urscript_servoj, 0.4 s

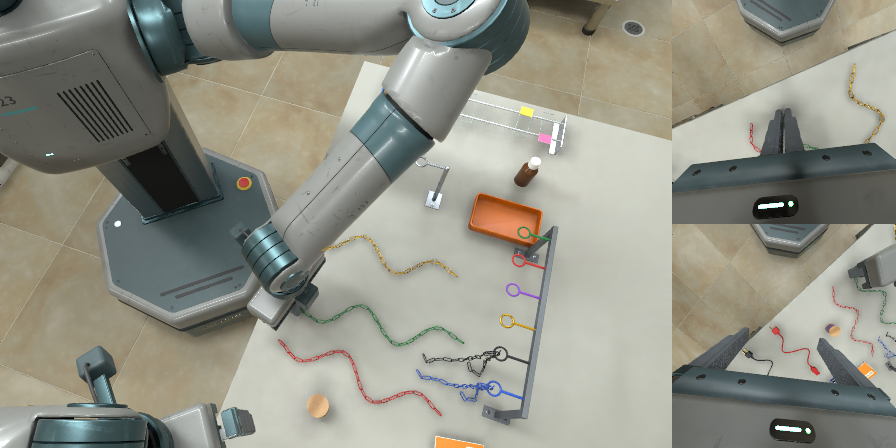R joints 103 4 -87 72 -79 98 -111, 640 63 177, 0 0 -100, 0 100 0, 128. L joints -54 141 40 128 98 -54 111, 476 236 12, 0 0 -100, -59 81 0, 5. Torso joints 509. Camera 678 240 797, -38 13 -92, 35 94 -1
servoj([1.8051, 0.0705, -1.5140, 1.2576, -1.3714, 1.7106, -1.9328]) # right
rq_move(0) # right
servoj([-0.9489, 2.4631, 0.7018, 2.2355, 1.7128, -0.9508, 1.9290]) # left
rq_move(246) # left
set_torso([0.509])

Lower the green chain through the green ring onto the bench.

servoj([-0.9176, 2.4444, 0.7050, 2.2225, 1.7545, -0.9760, 1.8807]) # left
rq_move(255) # left
